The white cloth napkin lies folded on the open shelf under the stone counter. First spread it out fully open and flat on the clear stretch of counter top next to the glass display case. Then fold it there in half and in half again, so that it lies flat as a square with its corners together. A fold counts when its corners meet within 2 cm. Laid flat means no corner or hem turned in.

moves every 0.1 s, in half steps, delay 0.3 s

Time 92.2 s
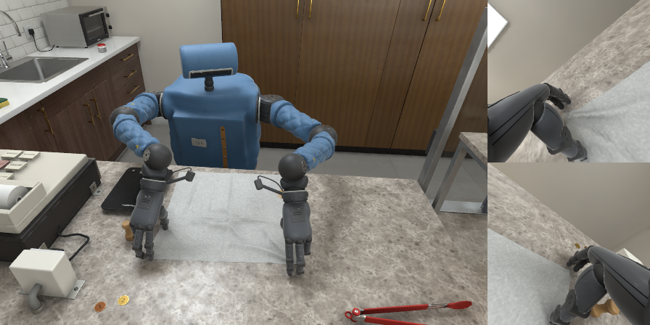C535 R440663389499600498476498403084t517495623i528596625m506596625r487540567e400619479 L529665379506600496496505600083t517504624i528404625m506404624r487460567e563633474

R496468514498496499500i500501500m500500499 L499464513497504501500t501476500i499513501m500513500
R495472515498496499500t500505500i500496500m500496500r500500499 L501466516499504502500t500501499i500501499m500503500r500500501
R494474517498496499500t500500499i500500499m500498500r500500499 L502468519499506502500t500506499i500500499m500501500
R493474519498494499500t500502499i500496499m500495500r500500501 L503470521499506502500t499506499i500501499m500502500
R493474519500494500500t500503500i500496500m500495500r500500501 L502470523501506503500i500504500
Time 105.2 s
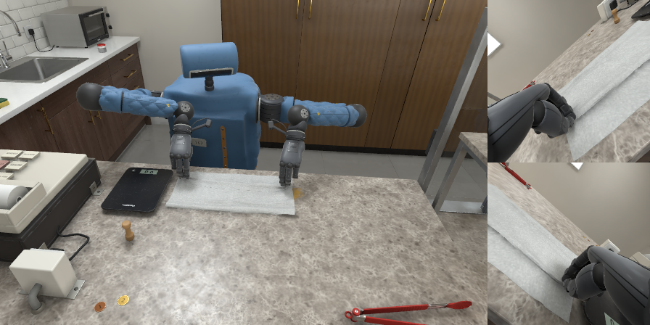C535 R448663463499598480497480402000t517547620i524555624m506548622r486543556e373603490 L532663454498599490520510597000t517452620i524445625m506452621r486457556e604636524

R499484506503500499500e497490507 L498484504503502497500
R498480508507500499500 L497482505505502498500
R498480508507500499500 L499482506505502498500
R498488508504500500500 L499490506505502498500
R498500510504500500500 L499500506504502500500
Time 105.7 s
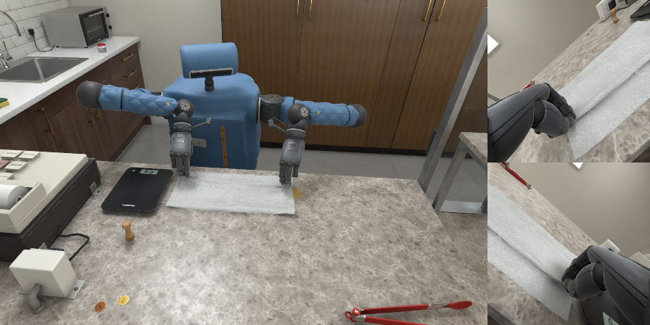C535 R448661464499598482497482402000t517547620i524555624m506548622r486543556e373602491 L532662455499600492521508597000t517452620i524445625m506452621r486457556e603636523

R498510510 L499508506
R498514508 L499512506503502499500
R499512506 L497510505
R499508506502500501500 L498504504
hold
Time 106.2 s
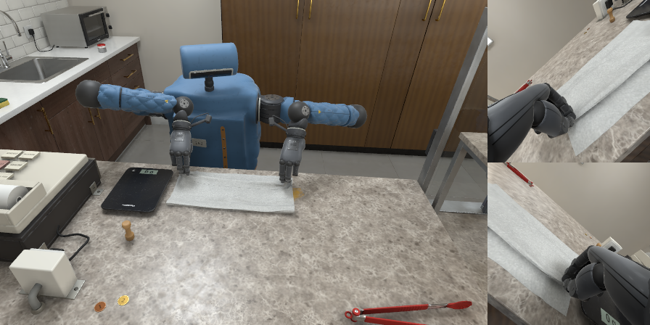C535 R448661466499599486497486401000t517547620i524555624m506548622r486543556e372601492 L532662456499600496522504597000t517452620i524445625m506452621r486457556e603636522

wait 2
Rt503515493i499487495m500494497r500500501 Lt503485492i499514494m500505497r500500501
Rt501505498i499493498m500500499r500499505 Lt501495498i499508497m500499500r500501505
Rt500494502i500499500m500506502r500500507 Lt500507502i500501499m500494502r500502508
Rt499490503i500501500m500509503r500498508 Lt500511503i500498500m500492503r500500507
Ri500501500r500498506 Lr500501505
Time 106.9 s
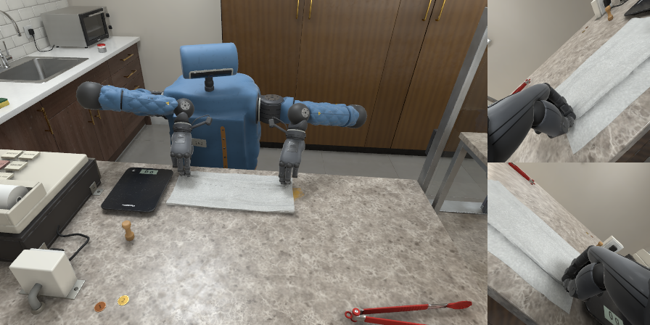C535 R448663467499599487497487401000t517547620i524555624m506548622r486543557e372602491 L532663457499600496523504597000t517452620i524445625m506452621r486458557e603636522

Lr500501503
Rt500495501i500503500m500504501 Lt500505501i500497500m500496501r500501502
R499496502m500503500
hold
Ri500501500
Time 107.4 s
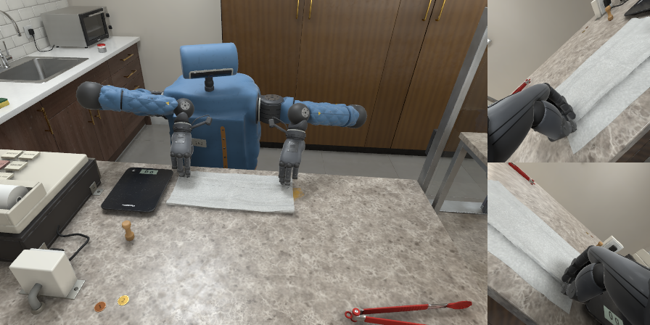C535 R448663467499599487497487401003t516538623i524557625m506557624r487540566e372602491 L532663457499600496523504597003t517463623i524443625m506444624r487460566e603636522

Rt500497500i500503500m500503500 Lt500503500i500497500m500497500
R497496503 L499494502
hold
hold
Rt500497500i500503500m500503500 Lt500503500i500497500m500497500
R499496502
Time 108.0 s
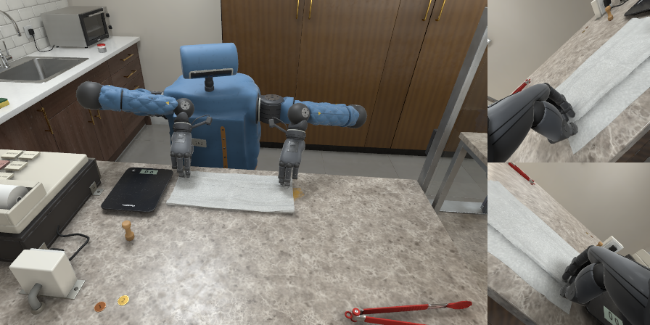C535 R448663467499599487497487401012t517533624i525561625m506561624r487540566e372602491 L533663456499600496523504597012t517467624i525439625m506439625r487460566e603636522

Rm500502500 L498496504
hold
R499494502t500498500i500502500m500502500 L499492502t500502500i500498500m500498500
R499488502 L497488501
R499478502 L497478501
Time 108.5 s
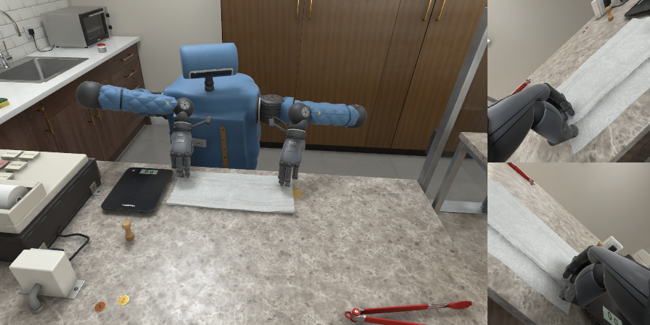C535 R448662467499599487497487401018t516530624i525564625m506564624r487540566e372602491 L533663456499600496523504597018t517470624i525436625m506436625r487460566e603636522

R498468499 L497468501
R498462495i500499500m500499500 L495462496t500499500i500501500m500501500
R498462486503500499500 L492460488497500501500
R498464475504500500500t501502500m500500501e492492507 L491464481497498501500t500498500
R498468466504500500500t501508498i500498499m500498499r500500499e496496505 L488468474496496500500t500493498i500503499m500503498r500500499
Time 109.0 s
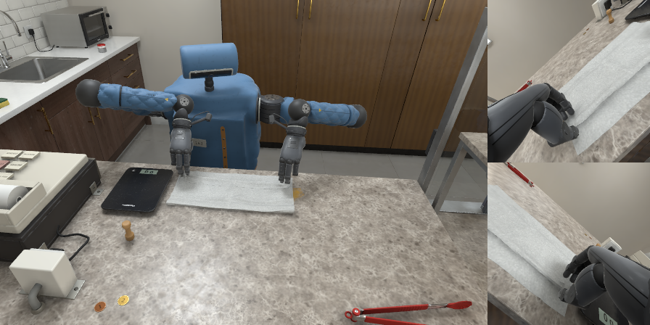C535 R448659467499599487497487401022t516528624i525566625m506566624r487540566e372601492 L532660456499600496523504597022t517472624i525434625m506434625r487460566e603635521

R497474468505500498500t500503500i500498500m500498500r500500501e497502501 L488474474496496500500t500498500i500502500m500503500r500500501e486488467
R498484477505500498500t500505499i500498500m500497499r500501500 L491482482497496501500t500495499i500502499m500503499r500500499
R499488488t501511497i500494499m500494498r500501498 L495488491t501489497i500505499m500505499r500500498
Rt500501500i500499500m500499500r500500501 Lt500501500i500501500m500500501r500500501
Rt501506498i500497499m500497499r500500499 Lt500499500i500501500m500501500r500500501
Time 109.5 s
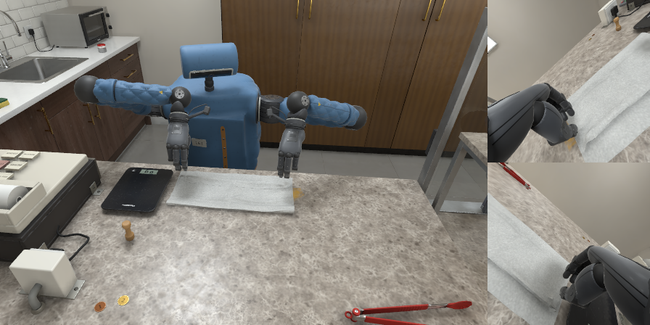C535 R448650459499600491497491400015t517533623i525564624m506564624r487540566e370599494 L530650450499600494521506598014t517467623i525436624m506437624r487460566e600633513

Rt499493502i500502501m500502501r500500501 Lt499507502i500498501m500498501
L497496503
R496506500 L499504497t500504501
R494518495504498500500 L499516488503500499500
R490530489506498501500 L500530480
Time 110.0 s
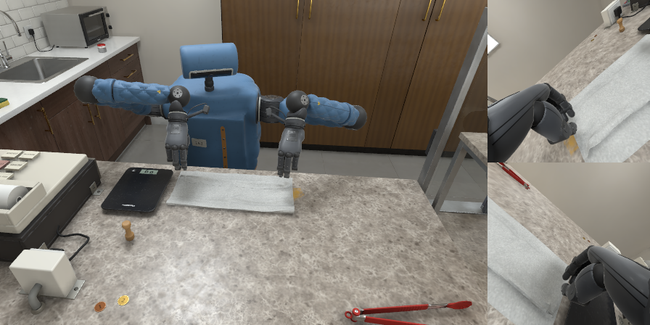C535 R448649458500600492497492400005t518539622i525560624m506561623r487541566e370599494 L530649449499600493520507598009t517464622i525439624m506439624r487460567e599632512

R489540486507498499500 L501538474505500498500
R492540490507498499500 L503538479
R494532493 L499532488
R496526498 L499526497500500500500
R497522503500500500500 L499520502
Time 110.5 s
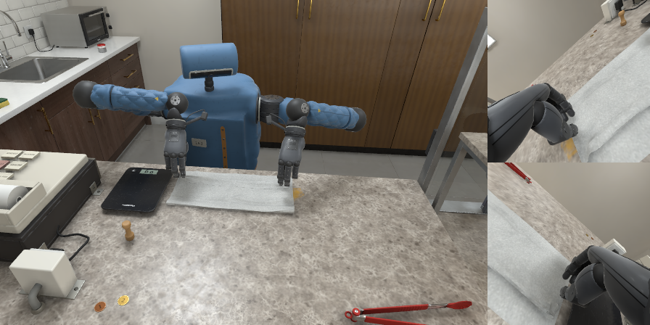C535 R447655455500600496498496400014t516532624i525562625m506562624r487541566e369603492 L530656445499600496520504598015t517469624i525437625m506438625r487460566e599634510

R497518503 L499516502
R499510502e501502498 L499510502
R499504502 L499504502
hold
hold
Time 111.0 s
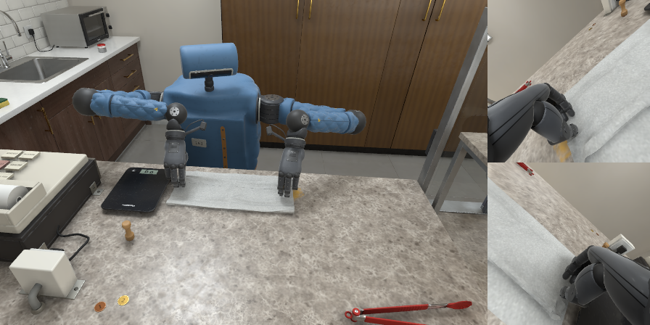C535 R446663454500600499499499400014t516532624i525562625m506562624r487541566e368608490 L530663443500600497520503598015t517469624i525437625m506438625r487460566e599636511

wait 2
R499500502 L497500501
R499502502 L497502501
R498504504
R498504504t500498500i500502500m500501501 L498502504t500502500i500499500m500498500
R498504504t501496500i500503500m500502500 L500504504t500503500i500498500m500497500
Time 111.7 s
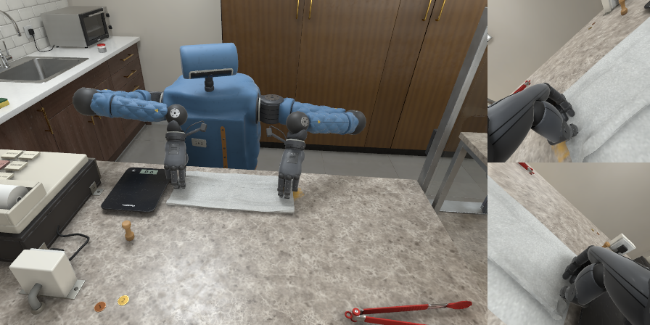C535 R446664454500600498499498400014t516532624i525562625m506562624r487541566e368607490 L531665443499600497520503598015t517469624i525437625m506438625r487460566e599636511

R497504505i500502500m500501500 L499504506i500499500m500499500
R498504508t501492501i501505500m500505500 L500504509503500499500t500508500i500496500m500496500
R498504510502500501500i500504500m500503500 L499504511t500507501i500498500m500498500
R498504510t500488501i501508500m500507501 L499504511t500513501i501493500m500493500
R498504510t500489501i500505500m500504501 L501504512t500510501i500495500m500496500
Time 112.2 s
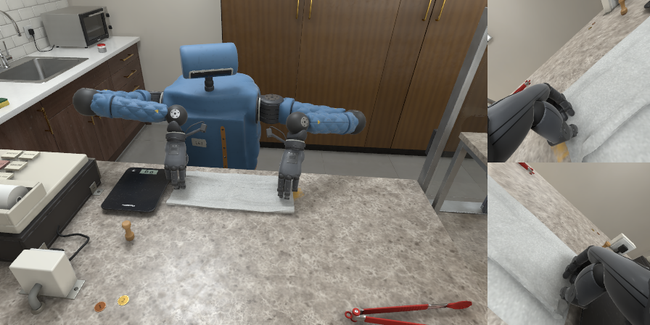C535 R446665454500600498499498400016t517532623i525564625m506564624r487541566e368608490 L531665443499600497520503598016t517468623i525436625m506436625r487460566e599637511

R498504510t500484500i501510500m500509500 L502506510t500516501i501490500m500491500
R499504511t500488500i501505500m500506500 L502506510t500512501i500496500m500497500
R499504511t500484500i501509500m500511500 L501506512t500517500i501494500m500494500
Rt499487500 L501506512t500513500i500499500m500498500
R498504510t499485500i501509500m500511500 L499508511t500516500i500495500m500495500
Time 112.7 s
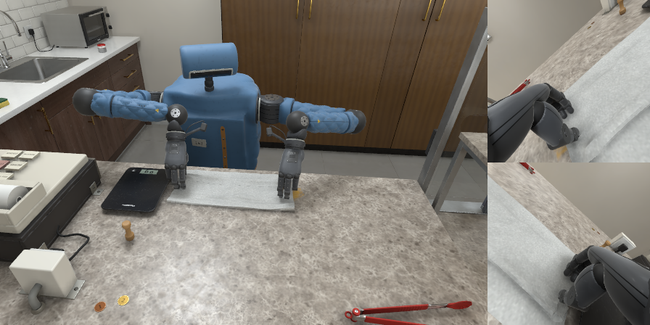C535 R446665456500600499499499400030t517524623i526572624m506569624r487541566e368608490 L531665445500600498520502598030t517476623i526429624m506429624r487460566e600636512

R498504510502500501500t499487500i501508500m500509501 L499508511i500497500
R498504510t500487500i501508500m500509501 L501508512t500513500i501494500m500493500
R498504508t500486500i501509500m500510501 L501506512
R498506510 L501506512t500510499i501494500m500493500
R498506510t500502501i500497501m500500501 L500508509500500500500t500508499i501495500m500492500
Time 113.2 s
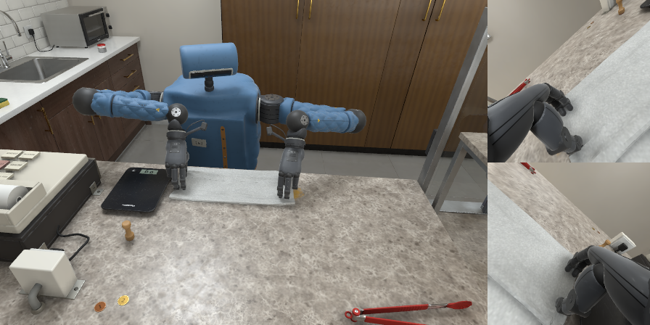C535 R446665458500600499499499400053t517512623i527582624m506581624r487541566e368607490 L531665446500600498520502598052t517491623i526422624m506422624r487460566e600636513

R498506508t501518500i499489500m500493500r500500498 L500508509t500508499i501493500m500491500
R498506508t501528498i499484499m500486498r500500497 L501506512t500506500i501494500m500492500
R498506508t502529497i499486499m500486498 Li501494500m500494500
Rt501519497i499490499m500490499r500500497 Lt500499501i500502500m500500501
Rt500505500i499493500m500494501r500500497 Lt500489501i499508500m500507500r500500499
